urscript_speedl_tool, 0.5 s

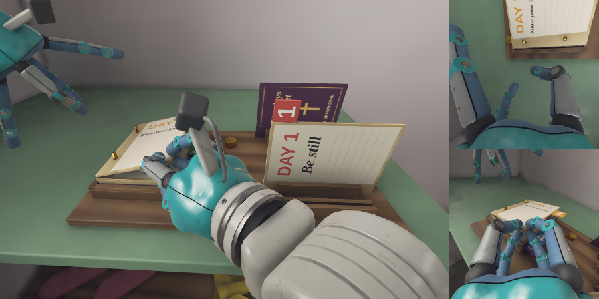R -67 161 215, -62 16 77, 70 56 45, 12, tips 0 -13 123, 13 0 123, 0 12 123, -12 0 123. L -225 121 312, 38 86 34, 62 3 -78, 31, tips 0 23 123, 96 0 108, 0 -22 123, -96 0 108. Base. Head 12 34. Camera 233, 0 55 83, 100 0 0

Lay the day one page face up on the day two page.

speedl(in_tool([0.047, -0.064, -0.041, 0.21, -0.12, -0.37]), a=5) # right
rq_move(213) # right
set_thumb([0.000, 0.000, 0.000]) # right
set_index([0.000, 0.000, 0.000]) # right
set_middle([0.000, 0.000, 0.000]) # right
set_ring([0.000, 0.000, 0.000]) # right
speedl(in_tool([0.000, 0.000, 0.000, 0.00, 0.00, 0.00]), a=5) # left
rq_move(191) # left
set_thumb([0.000, 0.000, 0.000]) # left
set_index([0.000, 0.000, 0.000]) # left
set_middle([0.000, 0.000, 0.000]) # left
set_ring([0.000, 0.000, 0.000]) # left
set_base([0.000, 0.000, 0.000])
set_head([0.00, 0.00])
